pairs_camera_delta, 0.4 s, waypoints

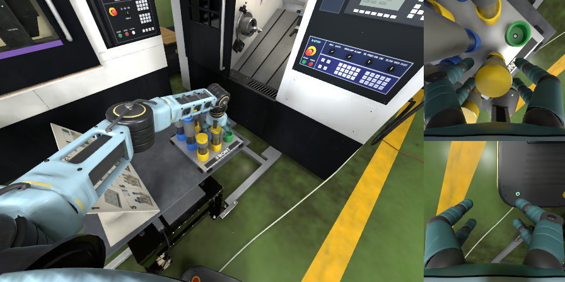R 234 745 677, 0 66 75, -96 -22 20, 63, tips 19 -40 131, 19 40 131, -19 40 131, -19 -40 131. L 21 -47 778, 1 48 88, 99 14 -9, 61, tips 19 38 131, 19 -38 131, -19 -39 131, -19 39 131. Base. Head 17 49. Camera 1508, 0 -66 -75

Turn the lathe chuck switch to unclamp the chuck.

R: position x=+0 y=+0 z=+0 rotation rx=-0.1 ry=+0.0 rz=+0.0 grip=+1 thumb thumb_x=+0 thumb_y=+1 thumb_z=+0 index index_x=+0 index_y=+0 index_z=+0 middle middle_x=+0 middle_y=+0 middle_z=+0 ring ring_x=+0 ring_y=+0 ring_z=+0 | L: position x=-1 y=-73 z=-83 grip=+1 thumb thumb_x=+0 thumb_y=+0 thumb_z=+0 index index_x=+0 index_y=+0 index_z=+0 middle middle_x=+0 middle_y=+1 middle_z=+0 ring ring_x=+0 ring_y=-1 ring_z=+0 | base forward=+0 left=+0 turn_left=+0.0
